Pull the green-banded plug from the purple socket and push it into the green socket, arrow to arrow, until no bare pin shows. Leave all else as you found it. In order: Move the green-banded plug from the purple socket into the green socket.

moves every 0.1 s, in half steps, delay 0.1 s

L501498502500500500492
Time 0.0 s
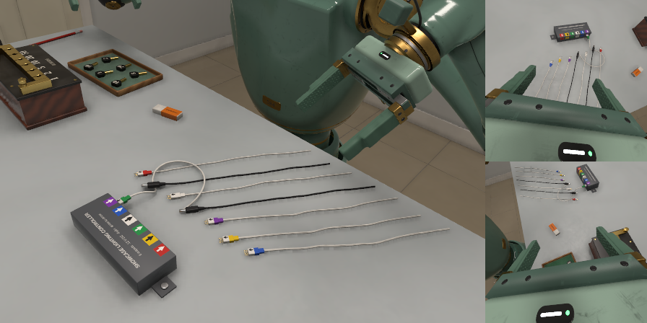C538 R442566445540564435420491441110e419582532 L532572360430567473466502594110e619589379

L494498501503496501500
R501498502 L482496501508488502492
L468494504514482504500
L457494506516476505491
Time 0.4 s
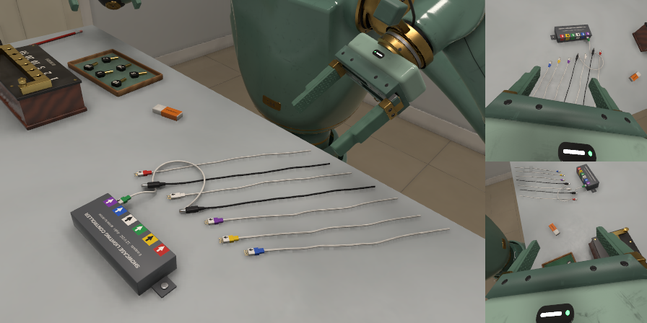C538 R442566445540565435420491441110e419582532 L528572361432567472459496591094e619583375

L451496507519472505500e482438460
L450496510519470505492e460452458
L450498510519470505500
L447502511520470507492
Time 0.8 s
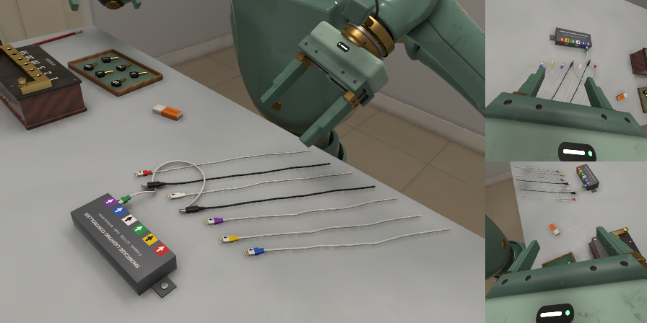C538 R442566445540565435420491441110e419582532 L516572362437570466438480576069e611573366

L442506514519470505500
L437508515516470505492
L435514518516470505500
L429524521516468505492
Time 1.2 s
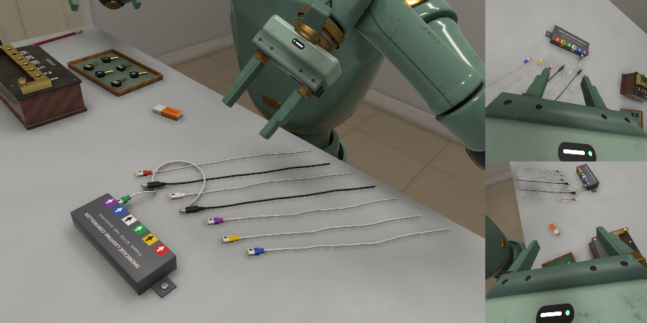C538 R442566445540565435419491441110e419582532 L501575366444573462423469555053e591572360

L422536521511472503500
L419544520505478502492
L422554516496486497500e408536515
L429560508486498492491e422550525
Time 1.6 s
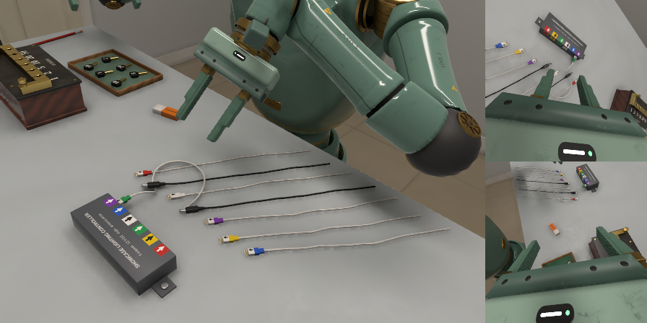C538 R442566445540565435420491441110e419582532 L486584370450574456415469543045e568576361

L440558499478510489500e447548525
L454548491475518489492e472540520
L469536485475520489500
L477528483474522490500
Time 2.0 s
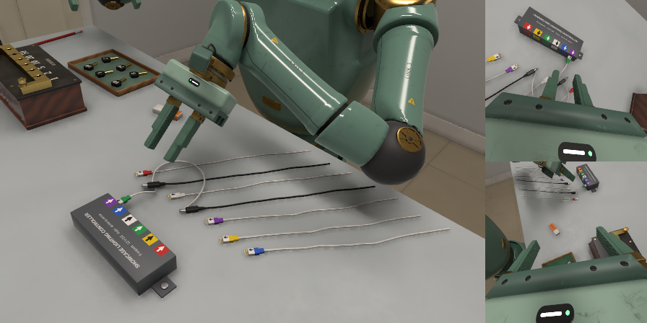C538 R442566445540565435420491441110e419582532 L474596368451570448419487558028e560584365

L482524485476522490500
L488518486479520491500
L489514485487514493500
L488516484495506498500
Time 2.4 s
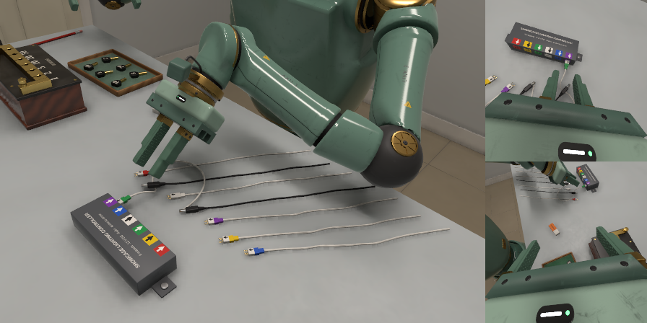C538 R442566445540565435420491441110e419582532 L470600364449566445427500568028e561586366

L490514487
L494508494500500500500
L497502499
L500500500
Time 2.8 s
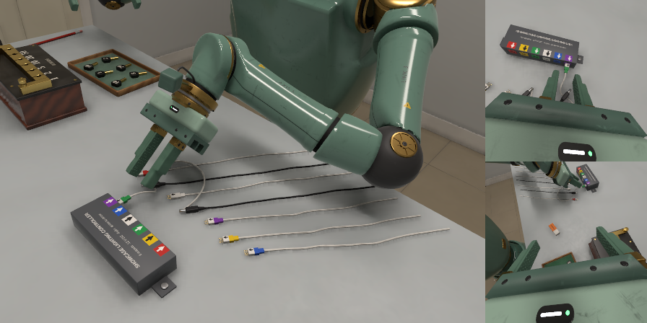C538 R442566445540564435420491441110e419582532 L469602363449566445427500568028e561586366

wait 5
L503498501
hold
hold
L499500498
L492508493
